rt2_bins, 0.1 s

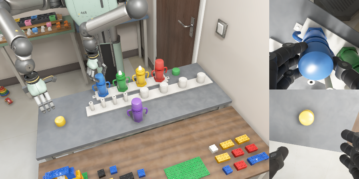R 619 -239 212, -1 0 -100, 86 50 -1, 85, tips 0 -52 145, 23 51 146, 0 51 147, -23 50 147. L 375 -4 153, -1 0 -100, -65 76 0, 46, tips 0 35 145, 23 -19 146, 0 -29 146, -23 -21 145. Base. Camera 1355 237 933, -73 -2 -68, 4 100 -7

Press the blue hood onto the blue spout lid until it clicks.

0 128 128 128 128 128 128 83 128 128 128 128 128 128 128 128 128 128 128 128 128 128 125 128 128 128 192 128 128 128 128 128 128 128 128 128 128 128 128 128 128 128
